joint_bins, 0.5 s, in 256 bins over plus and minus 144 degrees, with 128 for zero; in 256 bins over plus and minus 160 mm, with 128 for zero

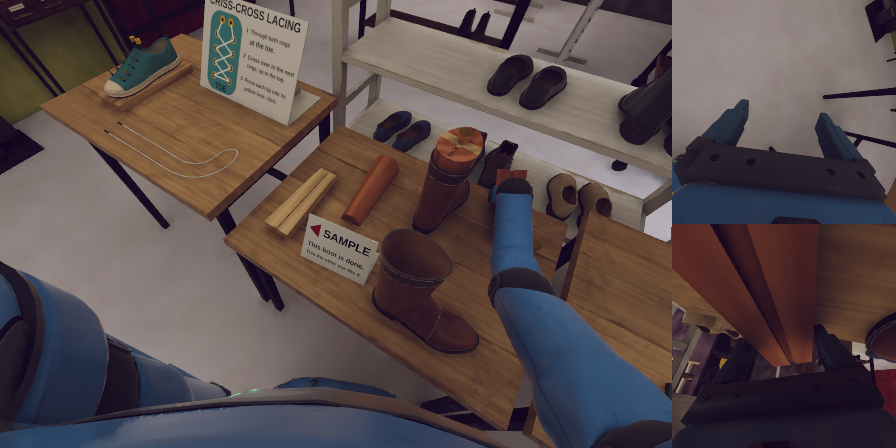R joints 14 40 44 -19 -45 3, 759 -433 44, 55 -37 -75, 23 93 -29, 81. L joints 74 -3 120 0 -82 -142, 200 646 104, 15 56 -82, 90 27 35, 94. Torso joints 574. Base. Head 8 56. Camera 100 10 788, 55 8 -83, 15 -99 0

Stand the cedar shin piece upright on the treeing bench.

128 128 128 128 128 128 183 128 128 128 128 128 128 255 128 128 128 128 128 128
